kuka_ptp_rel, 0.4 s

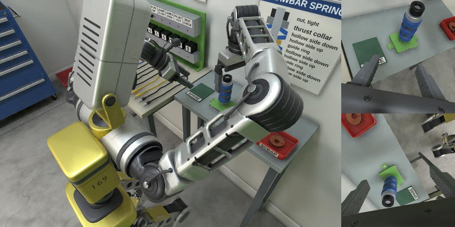R joints 143 26 -121 86 -44 92 155, 429 -136 222, 0 0 -100, -95 30 0, 110. L joints 125 44 -98 133 79 -61 -115, 397 45 157, 59 -40 -70, -56 -83 0, 66. Torso joints 285. Base. Camera -76 -443 676, 42 55 -72, 75 -66 -7

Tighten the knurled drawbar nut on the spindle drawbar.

END
